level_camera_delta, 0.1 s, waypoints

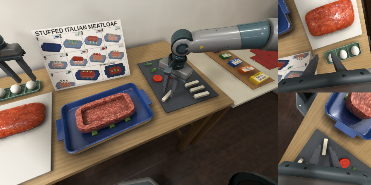R 146 492 422, 0 100 1, -75 0 66, 31. L -539 439 456, 0 100 0, -97 0 -23, 54. Base. Head -9 49. Camera 544, 0 76 65, 100 0 0

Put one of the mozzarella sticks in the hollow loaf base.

R500500500 L495507502501490501500 B500500500 E501500
